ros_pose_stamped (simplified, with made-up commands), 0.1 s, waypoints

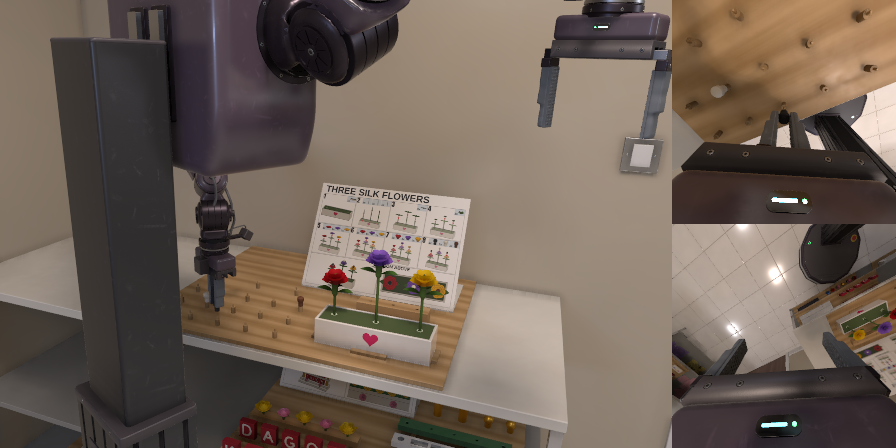R 290 -438 558, 0 0 -100, 0 100 0, 110. L 229 319 77, 0 0 -100, -9 -100 0, 15. Base. Camera -395 -692 622, 68 68 -29, 71 -70 3
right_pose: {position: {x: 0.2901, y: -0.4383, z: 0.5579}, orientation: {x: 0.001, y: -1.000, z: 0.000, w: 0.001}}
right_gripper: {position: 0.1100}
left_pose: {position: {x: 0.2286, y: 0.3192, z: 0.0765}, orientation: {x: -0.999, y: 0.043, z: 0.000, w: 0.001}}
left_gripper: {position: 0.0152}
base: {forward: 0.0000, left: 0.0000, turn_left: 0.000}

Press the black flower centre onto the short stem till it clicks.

right_pose: {position: {x: 0.2902, y: -0.4388, z: 0.5577}, orientation: {x: 0.001, y: -1.000, z: 0.000, w: 0.000}}
left_pose: {position: {x: 0.2415, y: 0.3020, z: 0.0914}, orientation: {x: -0.999, y: 0.043, z: -0.002, w: 0.000}}
left_gripper: {position: 0.0002}
base: {forward: 0.0002, left: -0.0003, turn_left: 0.001}
